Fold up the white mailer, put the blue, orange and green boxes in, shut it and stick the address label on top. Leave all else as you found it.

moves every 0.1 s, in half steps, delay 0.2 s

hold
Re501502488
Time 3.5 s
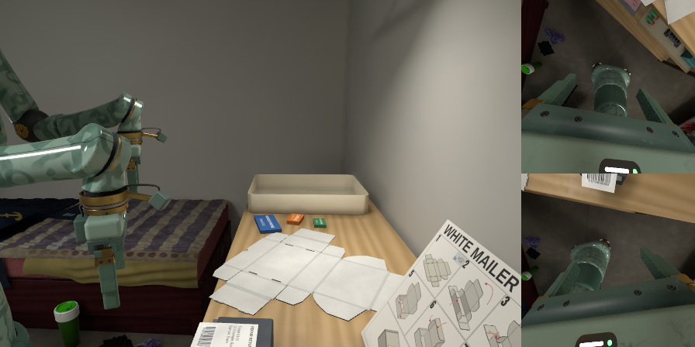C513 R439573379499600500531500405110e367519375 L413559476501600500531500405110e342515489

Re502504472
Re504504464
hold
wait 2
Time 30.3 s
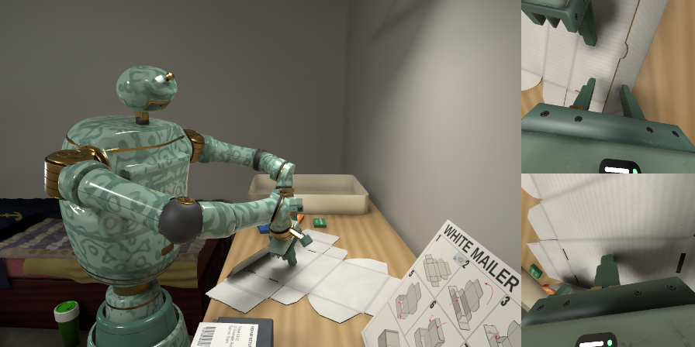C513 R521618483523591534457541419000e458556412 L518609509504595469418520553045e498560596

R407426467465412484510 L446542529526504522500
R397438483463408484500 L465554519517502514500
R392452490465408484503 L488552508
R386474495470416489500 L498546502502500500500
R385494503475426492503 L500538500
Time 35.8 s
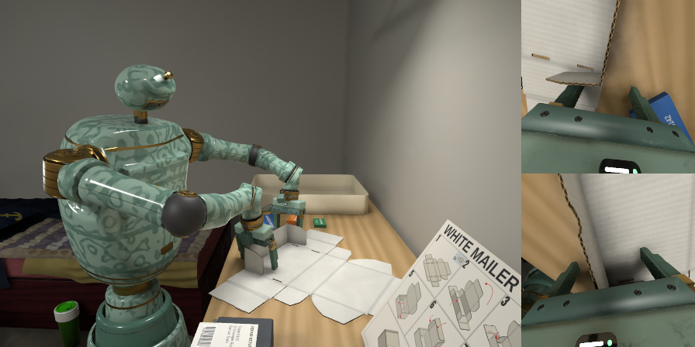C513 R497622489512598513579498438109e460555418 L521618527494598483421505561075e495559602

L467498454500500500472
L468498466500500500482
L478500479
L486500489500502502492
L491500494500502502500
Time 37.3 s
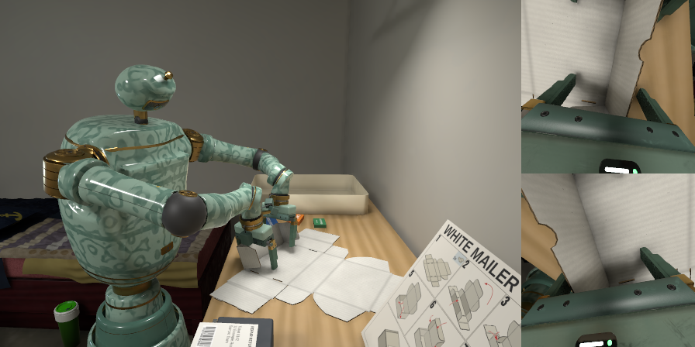C513 R497619490511599513578499438109e460554417 L512615514492598484421503562110e500560593

R496384491502506502486 L507396495502492502485
R505424448502544509500 L552428507507456506500
R518470400505584513484 L603472508512418511472
R538502367507600516500 L636504495514400511500
R552520358507604516500 L649522484515394507500
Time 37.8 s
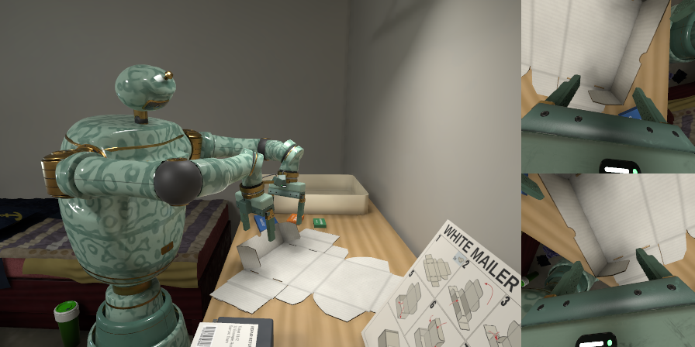C513 R500596475510599512546506412080e457536408 L528596512490599488403493525080e505548587

R559550370505608515500 L642552476515390505500
R557578392503606515500 L620580475514392503500
R543590424501600515500 L584592480514398501500
R526586457500588510500 L548590488513412499500
R510568484497552503500 L522572495507446495500
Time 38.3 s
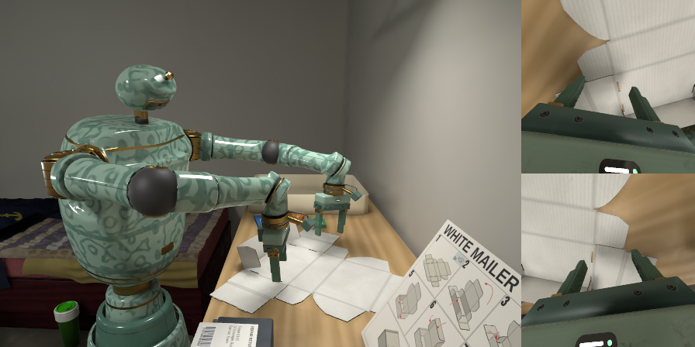C513 R513612447505599509458510410080e453540400 L558611506492599493422489439080e511550561

R500548498 L506552501
R498526502 L500528502
R500510502500500500500 L498516502500500500500
L498516502
hold
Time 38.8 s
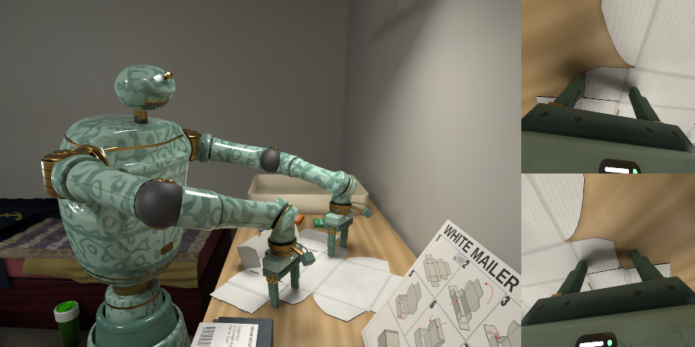C513 R514622444505600506438508422080e454545403 L561621505496600494439493421080e510555556

R500504502 L498512502
R500486502 L498494502
R502468502 L499478504
R512478509500494498500 L500482508498496502500
R520504513500490498500 L499504516498492500500
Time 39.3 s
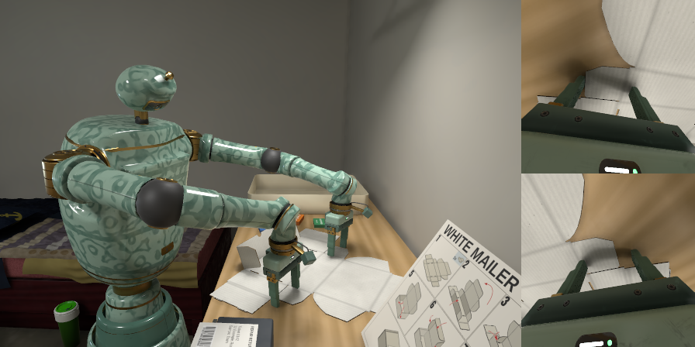C513 R514619444505600506438508422080e454543402 L561619506495600495439493421080e510554557

R516524510 L499524512
R507526504500498500500 L501528504
R500516502 L498516500
L498512500500500502500
hold
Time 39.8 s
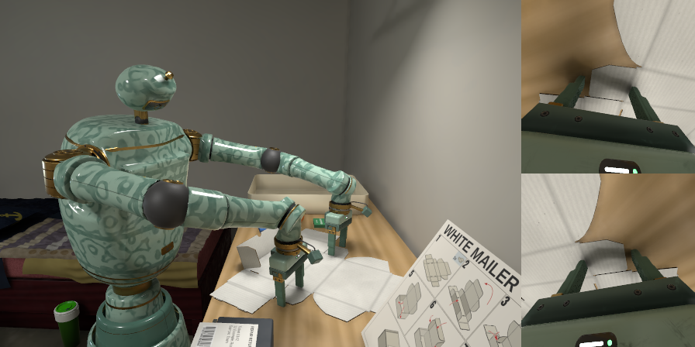C513 R517622446505600506442508419079e456546406 L561621508497600494442493419080e510555559

hold
R506506510 L492508490500500502500e500498498
R510504519500500500500 L487506483e501496496
R514502521 L486504480
R511500515 L487502485
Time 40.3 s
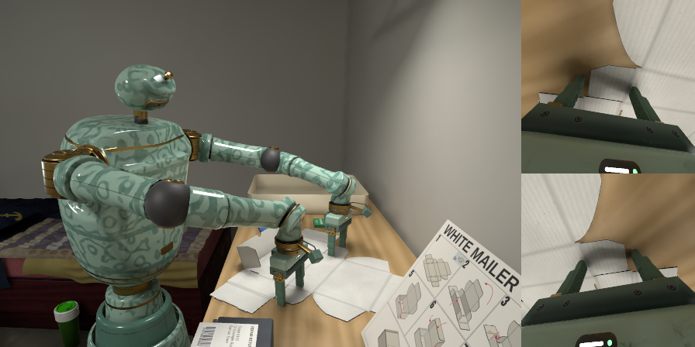C513 R518622447504600505442506419080e457546408 L560622507497600496442495419081e510554558

R505490507 L490494488
R503482505 L492484490
R496486499 L500486500
R488498489 L506500511
R490510488 L508512512
